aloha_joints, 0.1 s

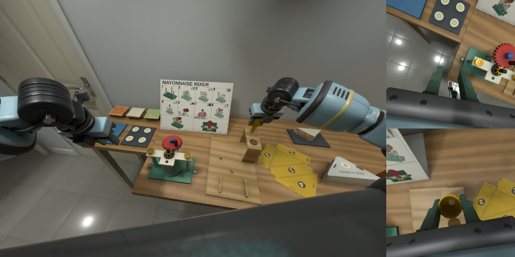R joints 85 62 -76 104 -111 81 51, 506 -365 181, 33 -6 -94, -17 -99 0, 39. L joints 92 55 -73 126 -103 93 61, 418 227 249, 33 -4 -94, -12 -99 0, 32. Torso joints 513. Base. Head -8 44. Camera 100 -12 582, 71 -10 -70, -14 -99 0
[1.607, 0.964, -1.267, 2.200, -1.805, 1.621, 1.071, 0.29, 1.485, 1.082, -1.321, 1.819, -1.937, 1.421, 0.898, 0.35, 0.513, 0.000, 0.000, 0.000, -0.141, 0.768]

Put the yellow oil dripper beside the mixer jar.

[1.606, 0.965, -1.267, 2.200, -1.805, 1.620, 1.070, 0.29, 1.534, 1.066, -1.291, 1.838, -1.897, 1.494, 0.897, 0.25, 0.513, 0.000, 0.000, 0.000, -0.140, 0.767]
